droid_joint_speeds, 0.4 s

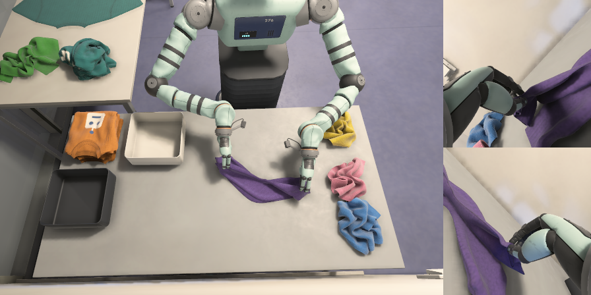R joints 57 48 -59 110 25 -88 108, 599 -147 817, 44 -3 -90, 90 -5 44, 0, tips 14 36 102, 17 49 104, 4 48 104. L joints 58 37 -48 85 15 -55 79, 700 129 815, 50 -6 -87, -86 10 -50, 0, tips 14 -36 102, 18 -49 105, 3 -48 104. Torso joints 177. Base. Camera 983 -150 1797, -42 -1 -91, 3 100 -3

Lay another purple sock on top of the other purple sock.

[-0.11, -0.06, 0.00, 0.07, -0.08, -0.14, 0.09, 1.00, 0.000, 0.002, 0.000, 0.000, 0.000, 0.000, 0.000, 0.000, 0.000, -0.10, 0.02, 0.00, 0.08, -0.08, 0.02, 0.02, 1.00, 0.000, 0.000, 0.000, 0.000, 0.000, 0.000, 0.000, 0.000, 0.000, 0.000, 0.000, 0.000, 0.000]
